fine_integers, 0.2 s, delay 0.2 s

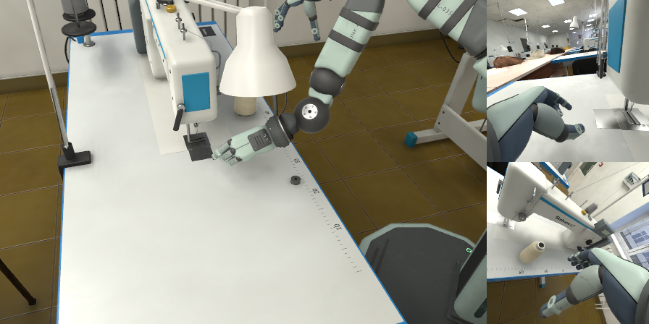R 527 99 214, 0 0 -100, 100 0 0, 81, tips 13 -10 103, 18 89 104, 3 90 105, -11 90 102. L 551 384 45, 68 -5 -73, -25 -95 -17, 20, tips 13 -17 105, 13 -62 105, 5 -37 62, -9 -34 55. Camera 201 946 592, 36 -67 -65, -87 -49 2
52704,9885,21408,22202,22220,-51,8060,1251,-1033,10330,1776,8897,10428,329,8961,10529,-1056,8988,10219,55097,38437,4517,-28259,4597,-11312,1978,1260,-1703,10457,1274,-6206,10514,539,-3676,6203,-855,-3385,5520

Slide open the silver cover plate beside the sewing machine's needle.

52693,9861,21456,22210,22219,-20,8060,1251,-1032,10330,1776,8897,10428,329,8961,10529,-1056,8988,10219,58287,37281,3569,-28175,4462,-11449,2033,1215,-1635,10481,1252,-6235,10542,552,-3676,6196,-852,-3384,5530
